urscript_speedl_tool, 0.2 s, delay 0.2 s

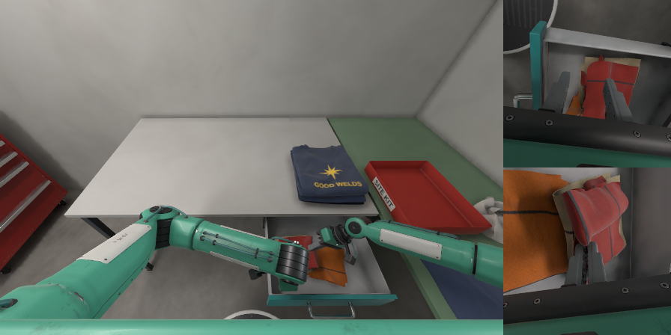R 243 757 295, -59 81 -2, -81 -59 -4, 4. L 97 669 188, 1 98 20, -1 -20 98, 44. Base. Head 0 45. Camera 1469, 0 71 71, 100 0 0

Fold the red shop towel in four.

speedl(in_tool([0.006, 0.057, -0.039, 0.32, 0.03, -0.03]), a=5) # right
rq_move(240) # right
speedl(in_tool([0.068, 0.028, -0.092, 0.00, 0.00, 0.00]), a=5) # left
rq_move(153) # left
set_base([0.000, 0.000, 0.00])
set_head([0.00, 0.00])
